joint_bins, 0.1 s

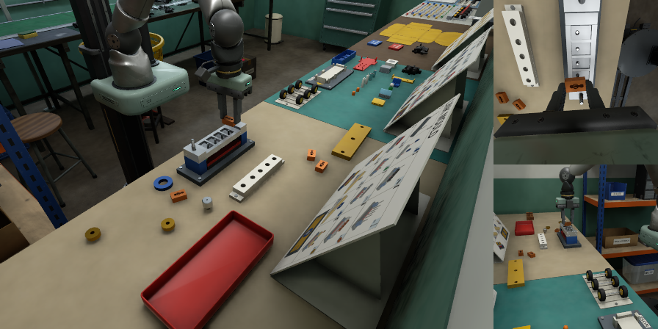R joints -19 36 -35 96 24 56 61, 577 -61 122, 0 0 -100, -100 -7 0, 35. Torso joints 473. Camera 1042 -588 516, -48 62 -63, 79 61 0

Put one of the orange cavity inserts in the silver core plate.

128 127 128 132 130 124 130 58 128
